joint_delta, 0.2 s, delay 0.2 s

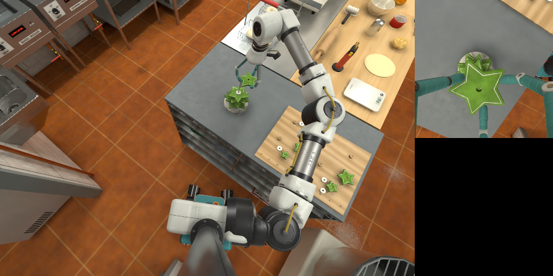R joints 101 24 -85 55 -87 103 62, 661 -113 263, -1 2 -100, -87 50 2, 63, tips 0 -42 199, 31 18 199, -31 17 199. Torso joints 403. Base. Camera 47 0 1022, 36 5 -93, 14 -99 0

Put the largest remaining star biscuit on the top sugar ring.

R490447494432489480482485t500513498i496489498m501492499 B500500500
